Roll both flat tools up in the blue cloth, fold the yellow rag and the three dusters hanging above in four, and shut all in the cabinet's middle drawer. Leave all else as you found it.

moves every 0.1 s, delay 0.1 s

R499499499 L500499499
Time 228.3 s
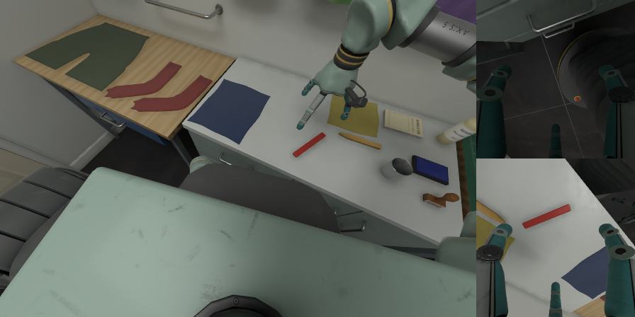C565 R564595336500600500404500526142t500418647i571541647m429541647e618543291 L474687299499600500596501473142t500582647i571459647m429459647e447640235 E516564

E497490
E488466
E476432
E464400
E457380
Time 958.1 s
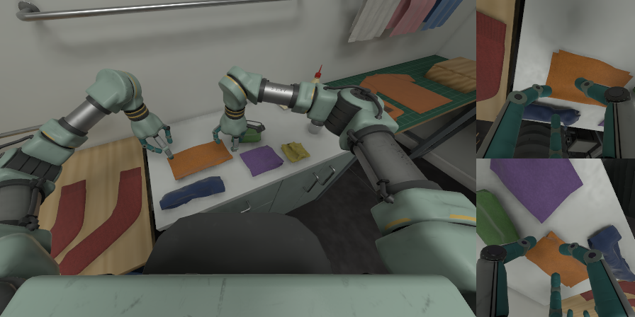C552 R500615354492599506429498429059t500457646i513507647m453527647e571559326 L435615349510599499527498596059t500543647i513492646m453473647e388578296 E500552

R491499499 L492499494 B500500492
R493499498501498500500 L494499495 B500500494
R495498498 L495498495500499501500 B500500495
hold
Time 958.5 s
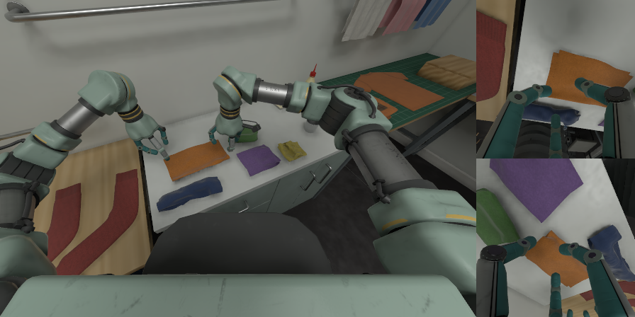C552 R496615354492599506431499427059t500457646i513507647m453527647e568559327 L432615347510599499524498597059t500543647i513492646m453473647e386578293 E500552

hold
hold
hold
Li497502500m506504500
Lm506503500
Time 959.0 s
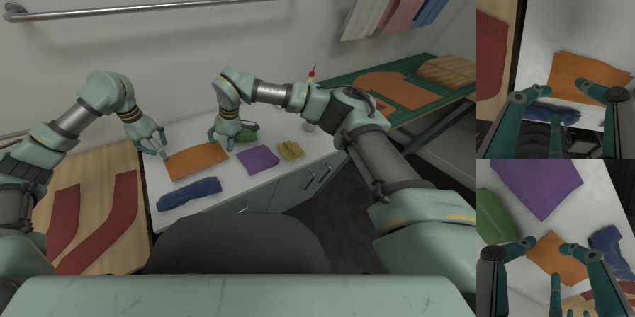C552 R495615354491599506432499427059t500457646i513507647m453527647e567559327 L431615346510600499523499597059t500543647i513492646m453473647e386578292 E500552

Li497502500m503501502
Li497502500m503501501
Lm503502501
Lm503502501
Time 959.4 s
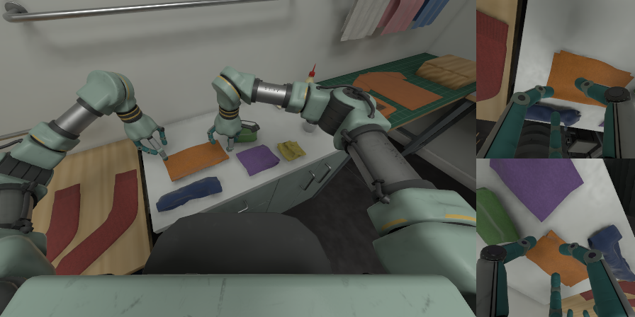C552 R495615354491599506432499427059t500457646i513507647m453527647e567559327 L431615346510600499523499597051t500543647i509495647m459476648e386578292 E500552

Lm503502501
Lm503502501
Lm503502501
Lm503502501
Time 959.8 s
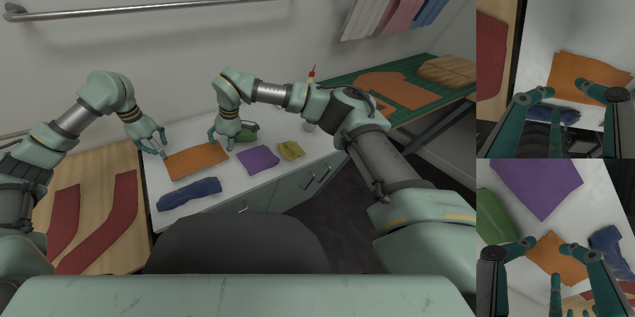C552 R495615354491599506432499427059t500457646i513507647m453527647e567559327 L431615346510600499523499597048t500543647i509495647m462478649e386578292 E500552

Lm503502501
Lm503502501
Lm504502501
Lm504502500
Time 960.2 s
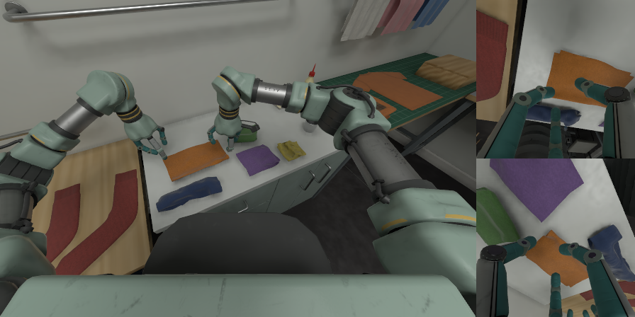C552 R495615354491599506432499427059t500457646i513507647m453527647e567559327 L431615346510600499523499597045t500543647i509495647m466480651e386578292 E500552

Lm505503500
Lm505503500
L502498499m505503500
L503498499m505503500
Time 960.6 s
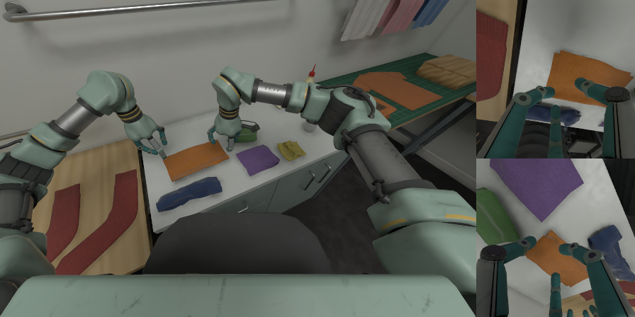C552 R495615354491599506432499427059t500457646i513507647m453527647e567559327 L431615346510600499523499597041t500543647i509495647m471483651e386578292 E500552

Lm505503500
Lm505503499
Lm506503499
Lm505503499
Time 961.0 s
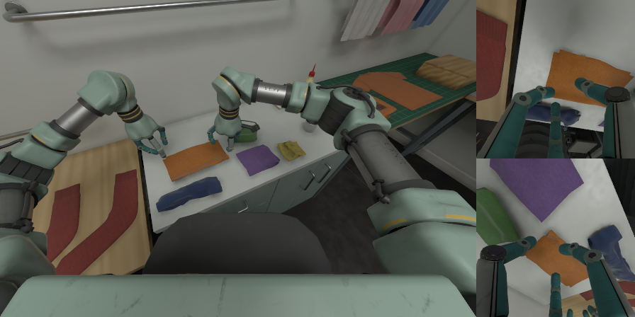C552 R495615354491599506432499427059t500457646i513507647m453527647e567559327 L432615346510600499523499597036t500543647i509495647m478487650e386578293 E500552

Lm505503499
Ri497498500m507496500 Lm505503499
Rm503498501 Lm505503499
Ri497498500m503498501 Lm505503499
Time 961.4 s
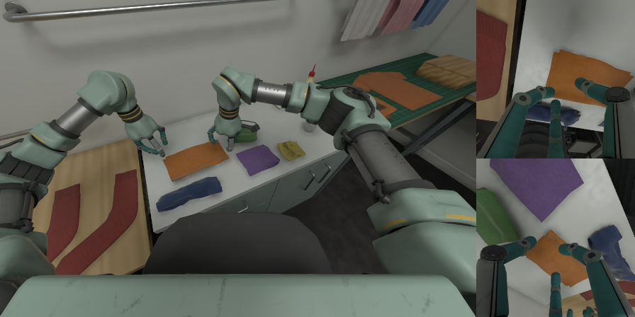C552 R495615354491599506432499427055t500457646i511506647m457525647e567559327 L432615346510600499523499597032t500543647i509495647m484491649e386578293 E500552

Ri497499500m503498502 Lm505503499
Ri498499500 Lm505503498
Lm505503498
Rm503498501 Lm503502499
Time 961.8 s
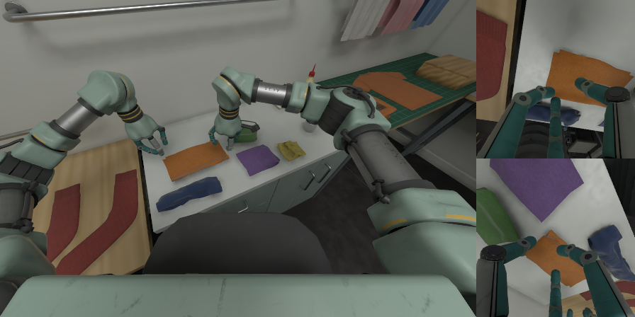C552 R495615354491599506432499427051t500457646i509505647m459523649e567559327 L432615346510600499523499597027t500543647i509495647m490494647e386578293 E500552

Rm503498501
Rm503498501
Rm503498501
Rm503498501
Rm504498501
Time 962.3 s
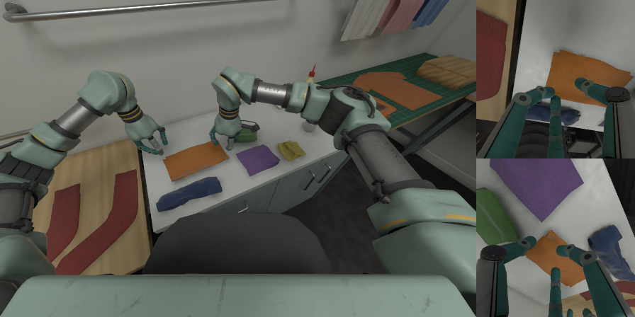C552 R495615354491599506432499427048t500457646i509505647m463521650e567559327 L432615346510600499523499597026t500543647i509495647m491495647e386578293 E500552

Rm504498500
Rm505497500
Rm505497500
Rm505497500
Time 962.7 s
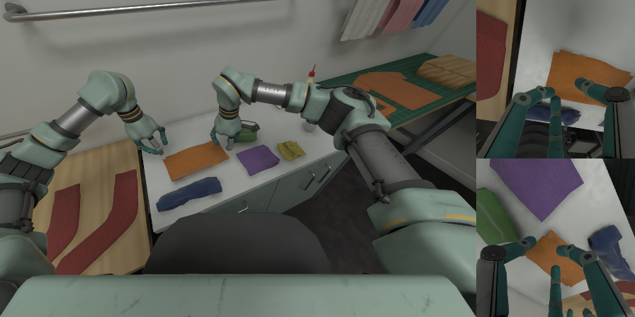C552 R495615354491599506432499427044t500457646i509505647m468518650e567559327 L432615346510600499523499597026t500543647i509495647m491495647e386578293 E500552

R502499499m505497500
R503499498m505497500
Rm505497500
Rm505497499
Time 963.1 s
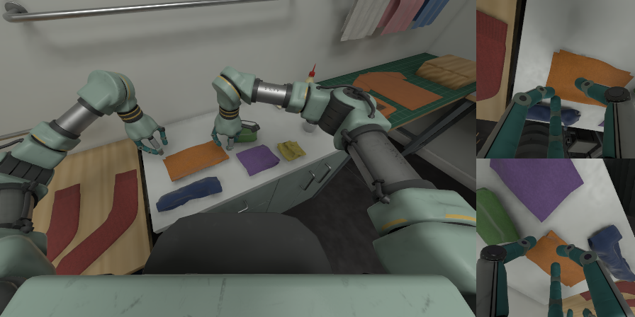C552 R495615354491599506432499427040t500457646i509505647m473515650e567559327 L432615346510600499523499597026t500543647i509495647m491495647e386578293 E500552

Rm506497499
Rm506497499
Rm505497499
Rm504498499
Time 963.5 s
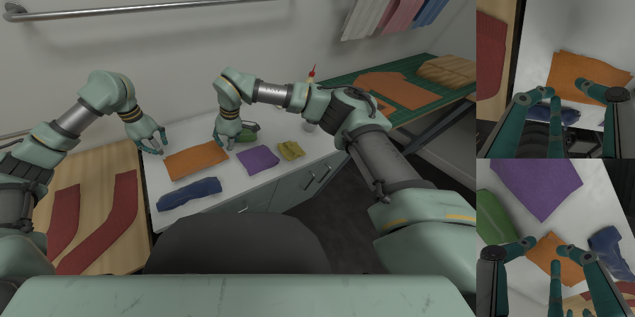C552 R496615354491599506432499427034t500457646i509505647m481511649e567559327 L432615346510600499523499597026t500543647i509495647m491495647e386578293 E500552

R499499498500501500500m504498499 L503498502500502500500
R496500497500502500500m504498499 L505498506500504500500
R491502494500503500500m503498499 L509499512500507500500
R486504492501505500500m503498499 L512500517500510500500
